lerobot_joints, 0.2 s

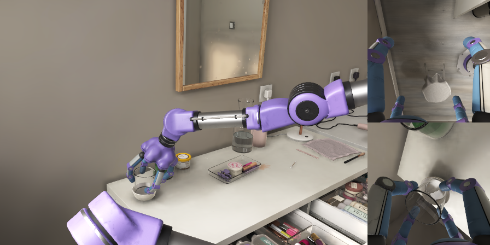R joints 62 12 16 21 -61 -114, 873 -439 75, 44 -10 -89, -43 85 -31, 72, tips 0 -47 178, 46 0 178, -1 45 178, -47 1 178. L joints 49 0 55 48 -131 138, 736 258 137, 0 0 -100, 0 -100 0, 195, tips 0 110 179, 110 0 179, 0 -110 179, -110 0 179. Camera 589 607 692, 13 -93 -35, -99 -15 2
{"right_j1.pos": 62.4, "right_j2.pos": 11.6, "right_j3.pos": 16.1, "right_j4.pos": 20.8, "right_j5.pos": -60.9, "right_j6.pos": -114.4, "right_grip.pos": 37, "right_thumb_x.pos": 0.0, "right_thumb_y.pos": -47.0, "right_thumb_z.pos": 178.0, "right_index_x.pos": 45.7, "right_index_y.pos": 0.3, "right_index_z.pos": 178.3, "right_middle_x.pos": -0.8, "right_middle_y.pos": 44.9, "right_middle_z.pos": 177.9, "right_ring_x.pos": -47.2, "right_ring_y.pos": 0.8, "right_ring_z.pos": 178.0, "left_j1.pos": 48.7, "left_j2.pos": 0.0, "left_j3.pos": 55.2, "left_j4.pos": 47.6, "left_j5.pos": -130.9, "left_j6.pos": 137.6, "left_grip.pos": 100, "left_thumb_x.pos": 0.0, "left_thumb_y.pos": 109.8, "left_thumb_z.pos": 178.8, "left_index_x.pos": 109.9, "left_index_y.pos": 0.0, "left_index_z.pos": 178.8, "left_middle_x.pos": 0.0, "left_middle_y.pos": -109.9, "left_middle_z.pos": 178.8, "left_ring_x.pos": -109.9, "left_ring_y.pos": 0.0, "left_ring_z.pos": 178.8}

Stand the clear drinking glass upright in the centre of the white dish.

{"right_j1.pos": 62.7, "right_j2.pos": 11.6, "right_j3.pos": 15.3, "right_j4.pos": 20.6, "right_j5.pos": -60.5, "right_j6.pos": -114.5, "right_grip.pos": 29, "right_thumb_x.pos": 0.0, "right_thumb_y.pos": -37.6, "right_thumb_z.pos": 174.9, "right_index_x.pos": 29.2, "right_index_y.pos": 4.2, "right_index_z.pos": 172.3, "right_middle_x.pos": 1.8, "right_middle_y.pos": 28.9, "right_middle_z.pos": 171.9, "right_ring_x.pos": -31.6, "right_ring_y.pos": -0.9, "right_ring_z.pos": 173.0, "left_j1.pos": 48.8, "left_j2.pos": 0.0, "left_j3.pos": 55.2, "left_j4.pos": 47.5, "left_j5.pos": -130.9, "left_j6.pos": 137.6, "left_grip.pos": 100, "left_thumb_x.pos": 0.0, "left_thumb_y.pos": 109.8, "left_thumb_z.pos": 178.8, "left_index_x.pos": 109.9, "left_index_y.pos": 0.0, "left_index_z.pos": 178.8, "left_middle_x.pos": 0.0, "left_middle_y.pos": -109.9, "left_middle_z.pos": 178.8, "left_ring_x.pos": -109.9, "left_ring_y.pos": 0.0, "left_ring_z.pos": 178.8}
